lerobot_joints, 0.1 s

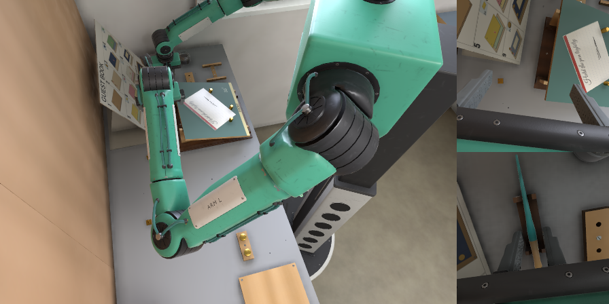R joints 53 34 -84 62 60 -64 96, 647 -327 24, 6 -11 -99, -87 -49 1, 28. L joints 38 23 -55 112 45 -86 5, 515 2 257, 21 -37 -91, -87 -50 1, 110. Torso joints 855. Base. Camera 178 578 1019, 10 -52 -85, -97 -26 4
{"right_j1.pos": 52.7, "right_j2.pos": 33.9, "right_j3.pos": -83.8, "right_j4.pos": 61.9, "right_j5.pos": 60.2, "right_j6.pos": -63.6, "right_j7.pos": 95.8, "right_grip.pos": 26, "left_j1.pos": 38.0, "left_j2.pos": 23.1, "left_j3.pos": -55.4, "left_j4.pos": 112.2, "left_j5.pos": 44.8, "left_j6.pos": -86.0, "left_j7.pos": 5.4, "left_grip.pos": 100, "t1.pos": 855.0, "forward.pos": 0.0, "left.pos": 0.0, "turn_left.pos": 0.0}

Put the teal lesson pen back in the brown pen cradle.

{"right_j1.pos": 53.6, "right_j2.pos": 35.5, "right_j3.pos": -83.3, "right_j4.pos": 65.1, "right_j5.pos": 60.2, "right_j6.pos": -65.6, "right_j7.pos": 96.8, "right_grip.pos": 26, "left_j1.pos": 38.0, "left_j2.pos": 23.2, "left_j3.pos": -55.4, "left_j4.pos": 112.2, "left_j5.pos": 44.7, "left_j6.pos": -86.0, "left_j7.pos": 5.4, "left_grip.pos": 100, "t1.pos": 855.1, "forward.pos": 0.1, "left.pos": 0.1, "turn_left.pos": 0.0}
